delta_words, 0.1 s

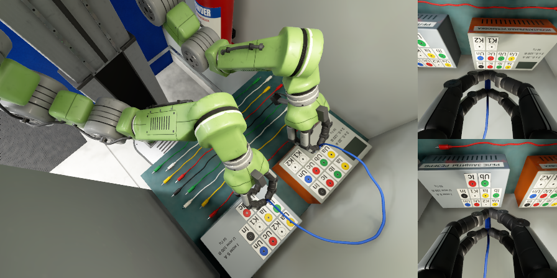R 93 502 16, 39 82 -42, 73 1 68, 0, tips 18 -2 146, 18 6 148, -18 9 145, -18 -7 144. L 234 504 145, 39 82 -42, 73 -1 68, 0, tips 18 6 144, 18 -3 143, -18 -7 145, -18 9 145. Base. Camera 746, -6 95 30, 100 6 0

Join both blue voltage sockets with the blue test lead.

R right 9 away 11 tipaway 0t500538468i500447446m500453458r500546458 L left 7 up 1 near 4 tipaway 0t500466473i500544458m500549454r500451455
